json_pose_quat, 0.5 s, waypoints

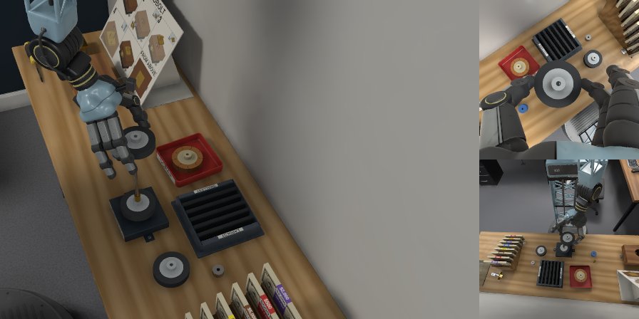R 540 21 1061, 43 -33 -84, -63 -78 -1, 83, tips 0 -57 176, 30 95 177, 0 50 178, -30 96 176. Camera 297 -812 1944, 37 57 -74, 89 -45 9
{"arm": {"position": [0.540, 0.021, 1.061], "rotation": [0.089, 0.904, -0.322, 0.267], "gripper": 0.083, "thumb": [0.000, -0.057, 0.176], "index": [0.030, 0.095, 0.177], "middle": [0.000, 0.050, 0.178], "ring": [-0.030, 0.096, 0.176]}}

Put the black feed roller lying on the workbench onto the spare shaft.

{"arm": {"position": [0.523, -0.006, 1.038], "rotation": [0.118, 0.864, -0.416, 0.256], "gripper": 0.069, "thumb": [0.000, -0.040, 0.175], "middle": [0.000, 0.026, 0.175]}}
